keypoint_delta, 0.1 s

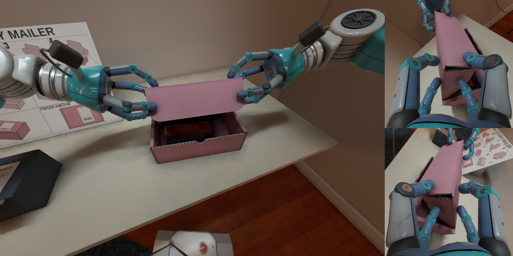R 96 150 270, -92 38 -12, -6 15 99, 54, tips 0 -39 123, 29 0 123, 0 28 123, -31 0 123. L -95 150 236, 90 38 23, 30 -14 -94, 53, tips 0 38 123, 29 0 123, 0 -28 123, -31 0 123. Base. Head 2 46. Camera 312, -2 72 69, 100 3 0

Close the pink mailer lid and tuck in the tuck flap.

R500500498500504507502501499t500501500i500500500m500500500r500500500 L492500496498503508500498500t500498500i498500499m500502500r502500500
